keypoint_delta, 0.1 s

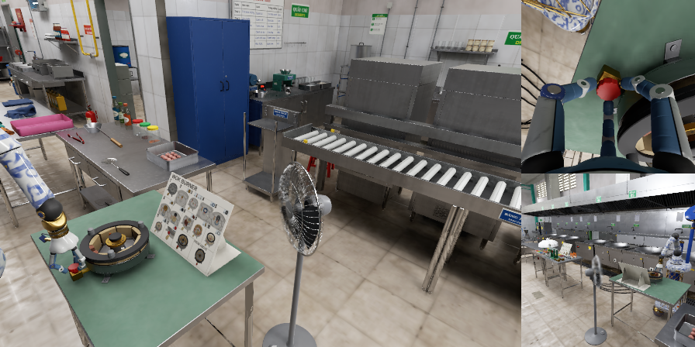R -680 822 848, 8 100 -1, 70 -5 72, 40, tips 0 -27 145, 25 15 146, -23 14 146. Base. Camera 880, 1 44 90, 100 -3 0

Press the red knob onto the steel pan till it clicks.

R500500500497500497503500503t500498500i501501500m497501500 B500500500
